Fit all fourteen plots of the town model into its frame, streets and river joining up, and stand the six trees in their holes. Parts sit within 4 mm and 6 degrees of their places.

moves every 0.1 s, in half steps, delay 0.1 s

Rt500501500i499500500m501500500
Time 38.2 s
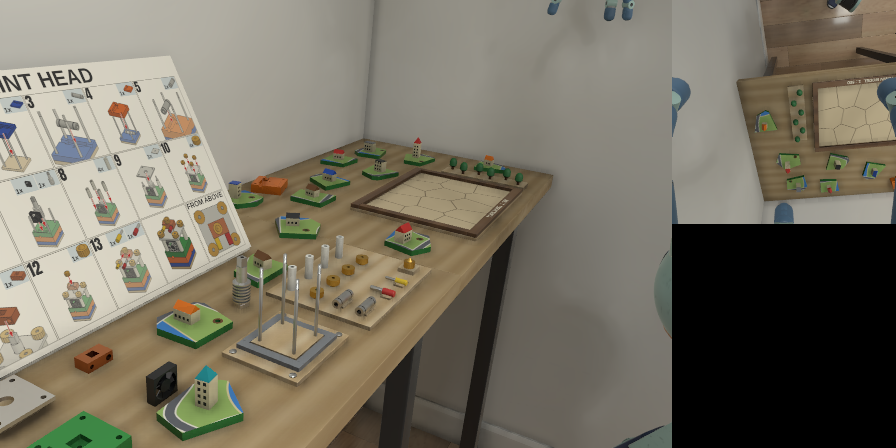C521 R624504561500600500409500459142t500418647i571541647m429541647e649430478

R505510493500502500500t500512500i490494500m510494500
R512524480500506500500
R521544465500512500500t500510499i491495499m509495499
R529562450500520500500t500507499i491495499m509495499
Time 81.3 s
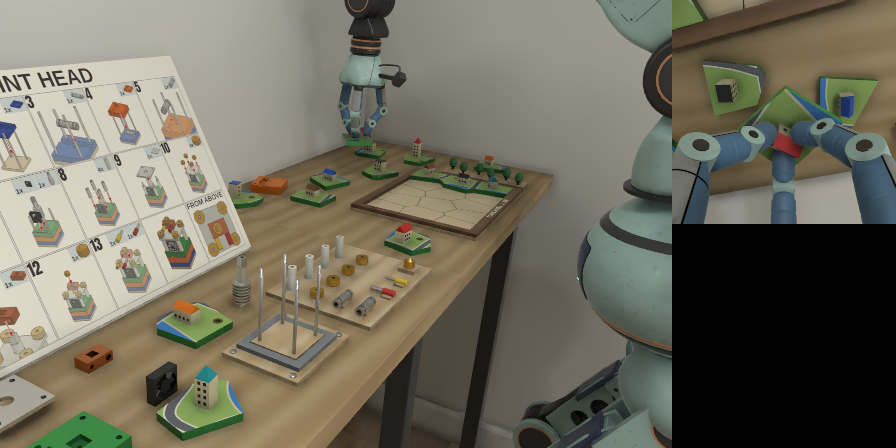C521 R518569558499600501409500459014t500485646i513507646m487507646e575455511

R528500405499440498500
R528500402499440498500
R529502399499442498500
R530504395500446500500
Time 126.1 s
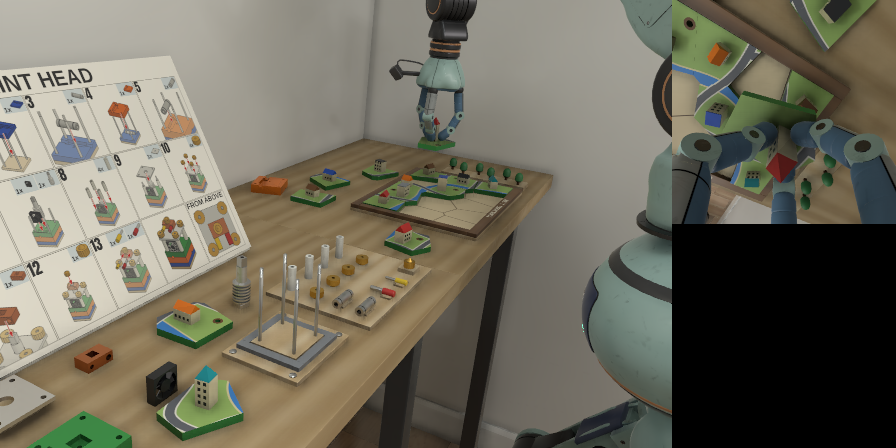C521 R554568559500600500548500588013t500486646i513507646m487508647e581457491

B499506500
hold
hold
hold
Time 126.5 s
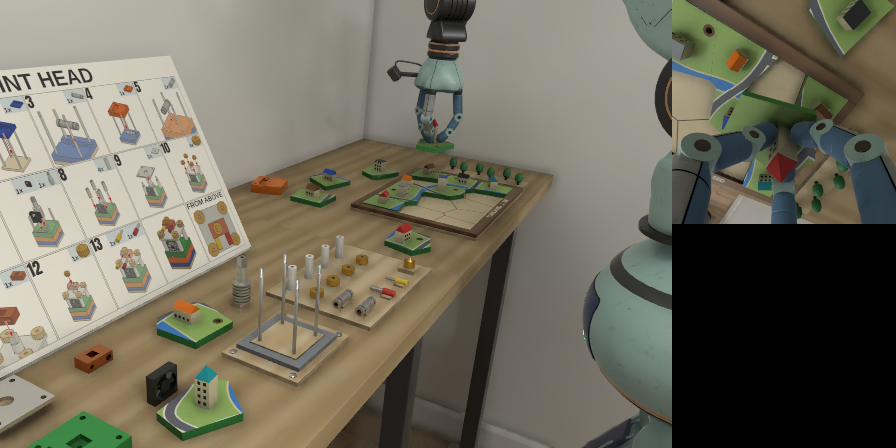C521 R553568557500600500548500588013t500486646i513508646m487508646e581457489

hold
hold
hold
hold
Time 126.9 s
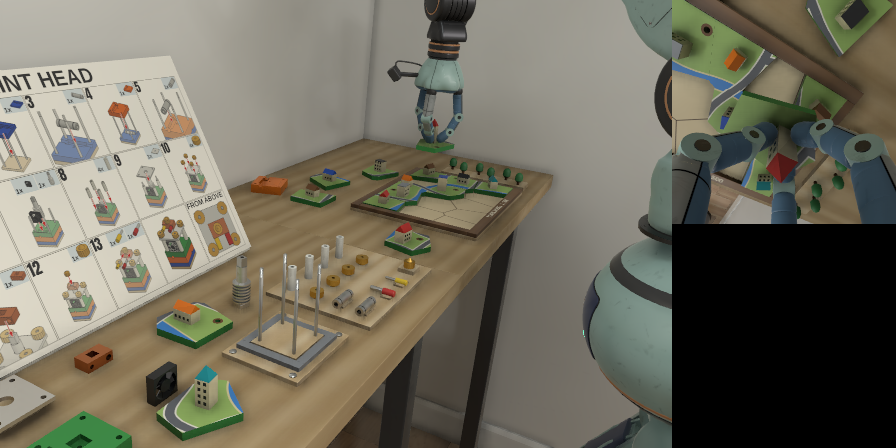C521 R553568557500600500548500588013t500486646i513508646m487508646e581457489

R505500488500492500500
R511500476500480500500
R516500463500464500500
R520502455500450500500
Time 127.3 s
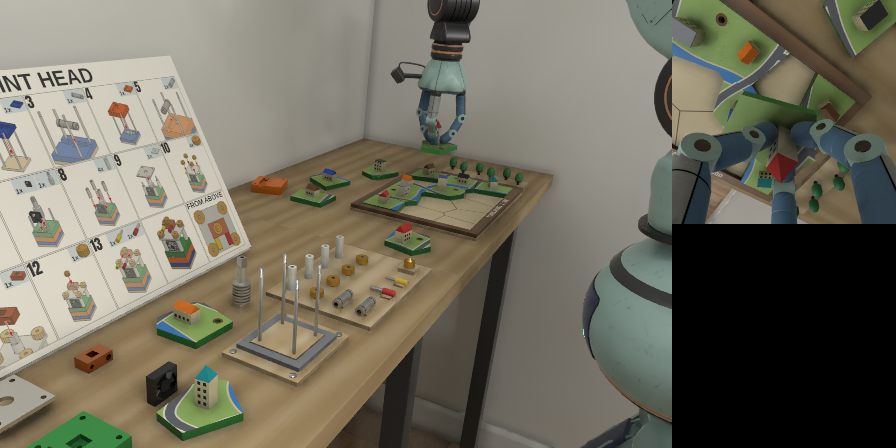C521 R556568552500600500534500594013t500486646i513508646m487508646e582454487

R524502450500438500500
R524502450500430500500
R524502450500424500500
R524502450500422500500
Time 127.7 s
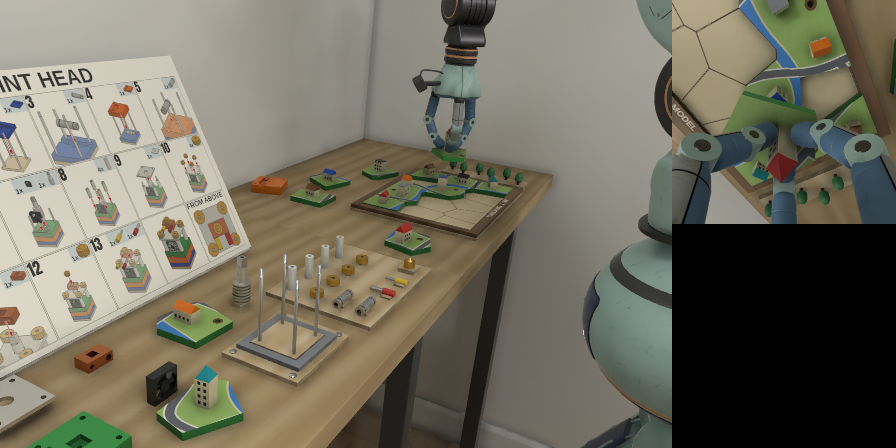C521 R561568541499600501483499599013t500486646i513508646m487508646e584448480

R524502450500422500500
R524506450500424500500
R524516450500424500500
R520528452500428500500
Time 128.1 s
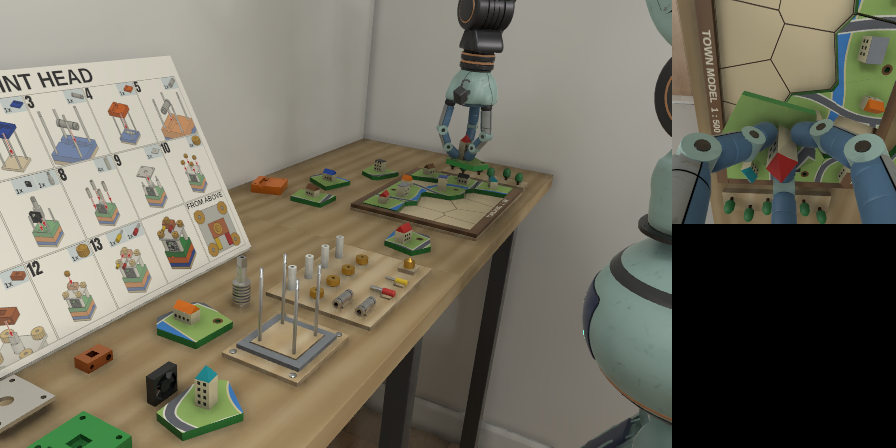C521 R566570530499600501431499573013t500486646i513508646m487508646e587444474

R515544467500446500500
R509558482499464498500
R503554495499482498500
R499542498
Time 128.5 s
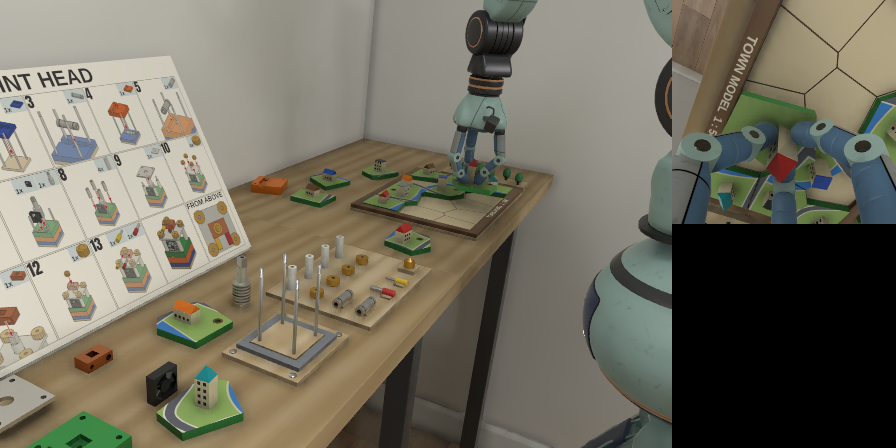C521 R568581525499600500413499549013t500486646i513508646m487508646e584447478

R499522498
hold
hold
hold
R503500500
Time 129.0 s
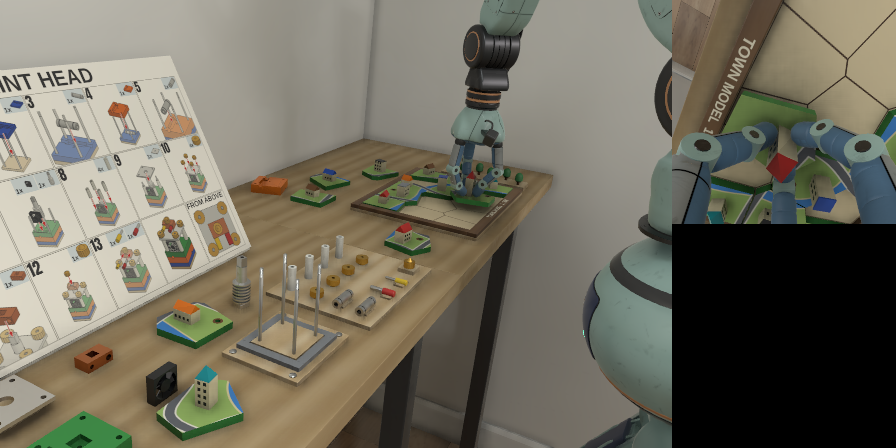C521 R568584525499600500413499549013t500486646i513508646m487508646e583448480

R504500502500498500500
R504500502
R504500502500498500500
R503502500
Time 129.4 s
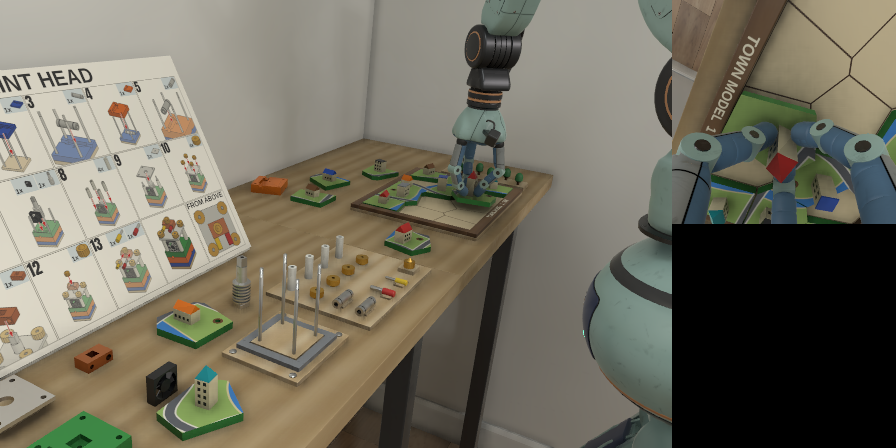C521 R569584525499600500412499548013t500486646i513508646m487508646e584448480

R500504500
R500506500
R500510500
R500510500
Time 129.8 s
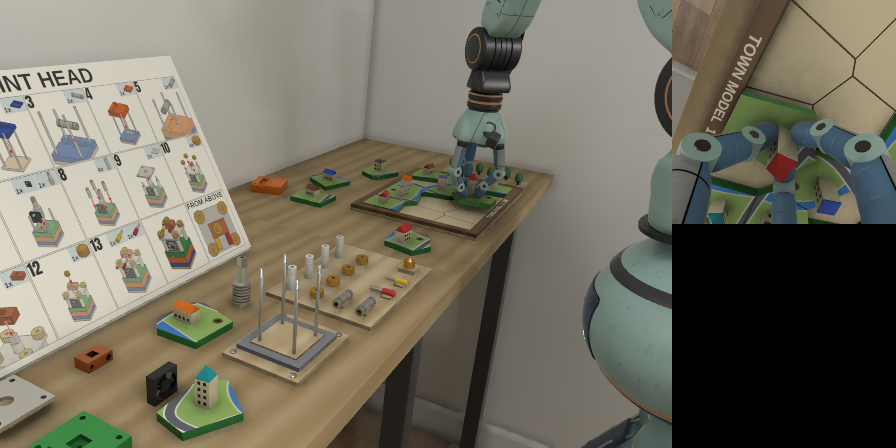C521 R569585525499600500412499548013t500486646i513508646m487508646e584449481

R500508500
R501506502
R500506500i491495496m511496495
hold
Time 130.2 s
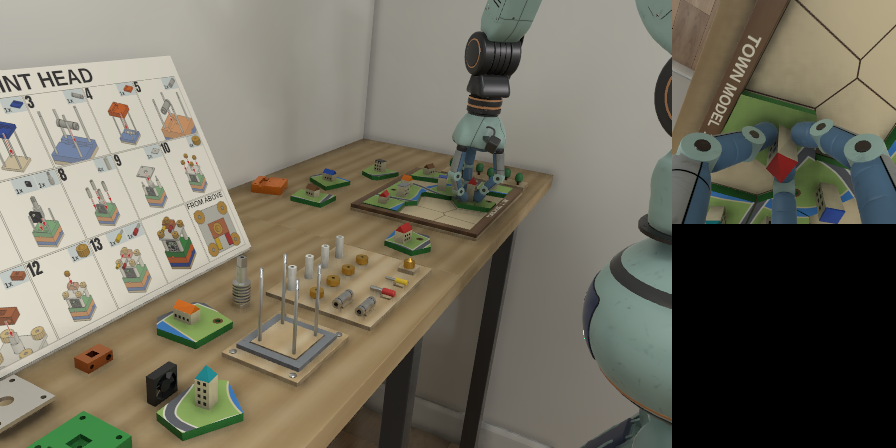C521 R569587525499600500412499548013t500486646i513508646m487508646e583450482

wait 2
Rt500503499i495497498m506497498
Rt500499500i499500500m500499500
Rt500498500i502501500m498501500
Rt500496500i503502500m496502500
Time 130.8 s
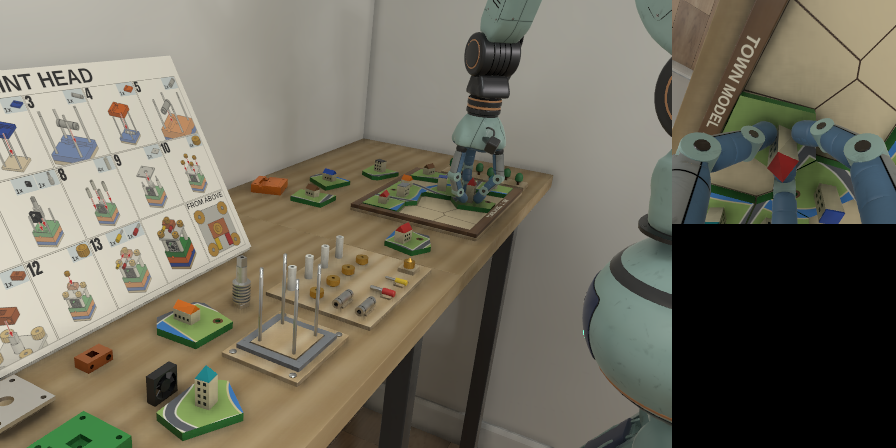C521 R569587525499600500412499548016t500484647i514508647m486509647e583450482

Rt500492499i507504499m493504499
Rt500493500
Rm496502500
hold
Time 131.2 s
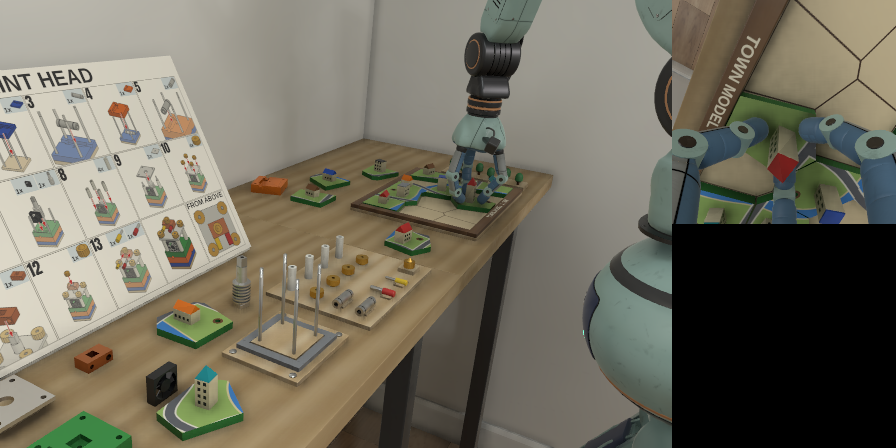C521 R569587525499600500412499548030t500477646i520512646m480512646e583450482

R500488500
R500464500
R502434499500498500500
R502404499498494501500
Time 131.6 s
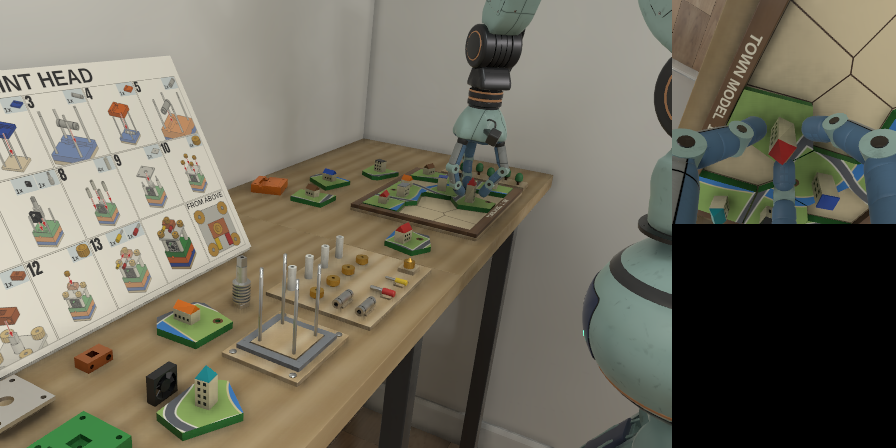C521 R569579525499600500412499547032t500476647i521512646m479512647e585446477

R491392486498488501500
R477398462500482500500
R460426432500478500500
R445468408500474500500
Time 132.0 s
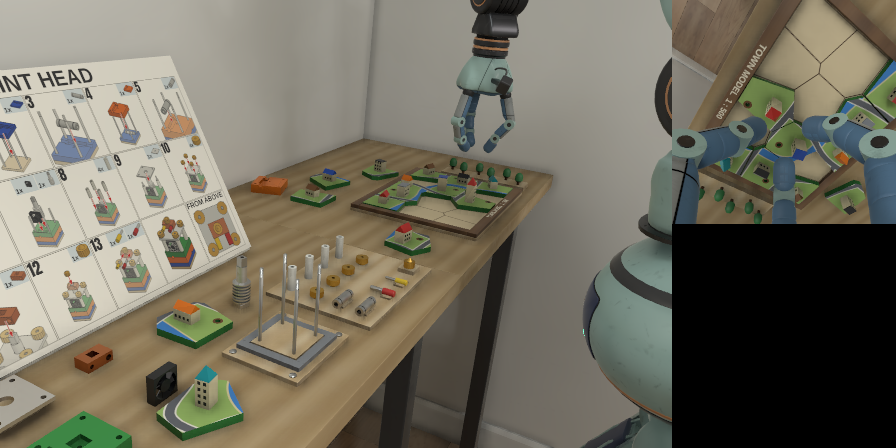C521 R564559517499600501407498536032t500476647i521512646m479512647e591436460

R438492396499470498500
R437500394499468498500
R435500393498466501500
R437500394498466501500
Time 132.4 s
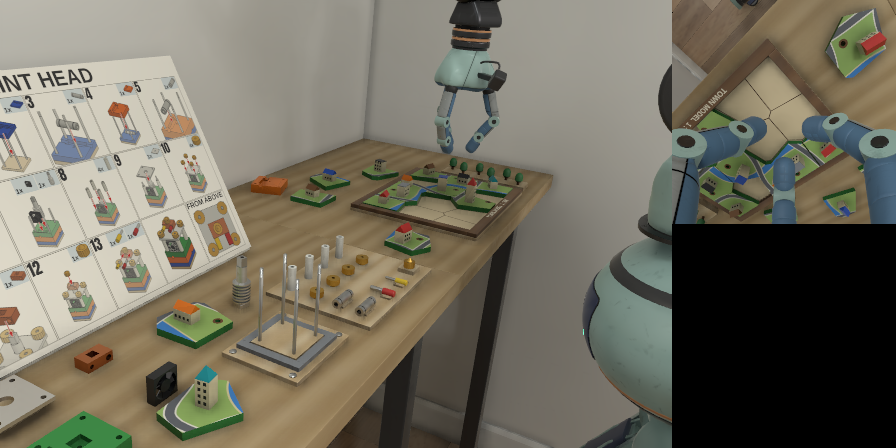C521 R550557494499600501401499513032t500476647i521512646m479512647e591432449

R437502394498464501500
R437502394498462501500
R436500397498462501500
R436500397497462500500
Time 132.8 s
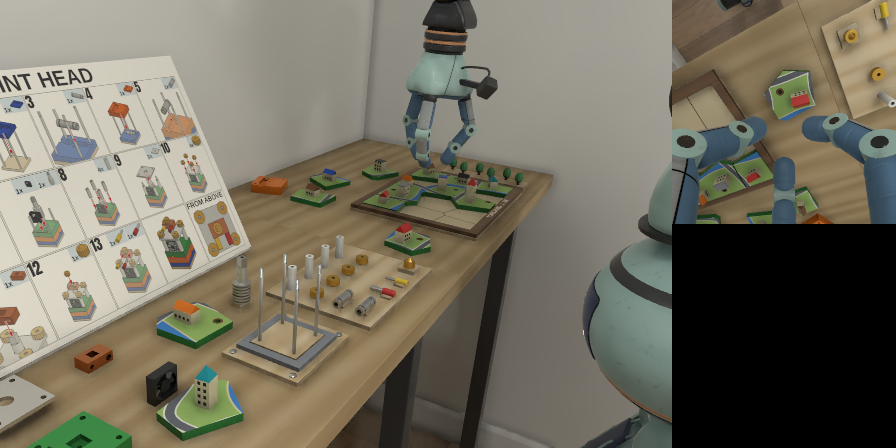C521 R536557471499600501401500485032t500476647i521512646m479512647e590432443

R437502394497460500500
R438502396498460501500
R436502397498460501500
R436502397498462501500
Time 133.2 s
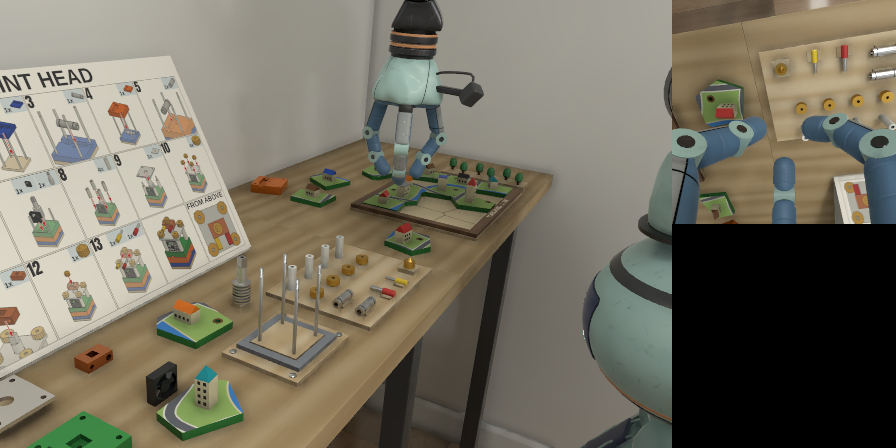C521 R522557449500600501410500456032t500476647i521512646m479512647e584433440

R435502395497460500500
R435502393497460500500
R437502394498462501500
R435502393498462501500
